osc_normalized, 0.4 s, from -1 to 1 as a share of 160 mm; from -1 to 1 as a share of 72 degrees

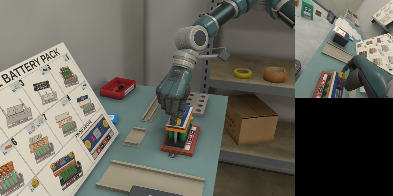R 450 -40 104, -1 -1 -100, 20 98 -1, 8, tips 14 30 124, 15 62 126, 6 45 63, -10 42 56, -22 42 51. Base. Camera 289 666 517, 30 -85 -44, -94 -33 0

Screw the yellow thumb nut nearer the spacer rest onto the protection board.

[0.004, -0.001, -0.002, 0.000, -0.003, -0.252, 1.00, 0.000, 0.000, 0.000, 0.000, 0.000, 0.000, 0.000, 0.000, 0.000, 0.002, 0.011, -0.005, 0.000, 0.000, 0.000, 0.000, 0.000, 0.000]
